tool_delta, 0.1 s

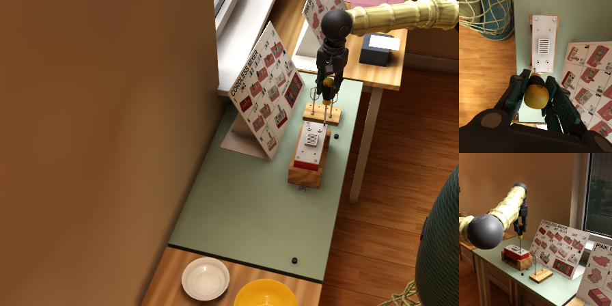R 268 1116 1273, 0 100 -2, -85 1 52, 31. Base. Camera 1393, -3 74 67, 100 4 0

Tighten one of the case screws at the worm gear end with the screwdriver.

R499502504499499554491 B500500500
